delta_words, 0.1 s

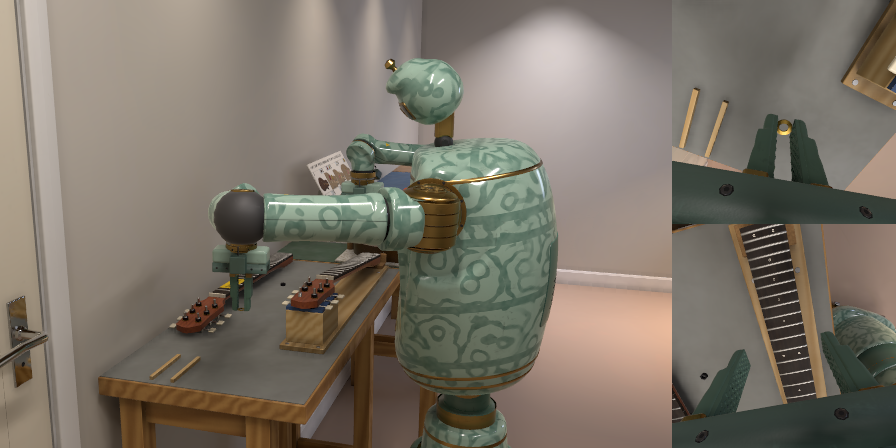R 76 444 1963, 0 100 0, 96 0 -27, 70. L -193 493 1429, -2 100 0, 100 2 -6, 14. Base. Camera 606, 0 22 98, 100 -1 0

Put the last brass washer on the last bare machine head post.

R right 0 L right 53 up 23 away 28 ccw 14 tipright 1 close 14 B500500500
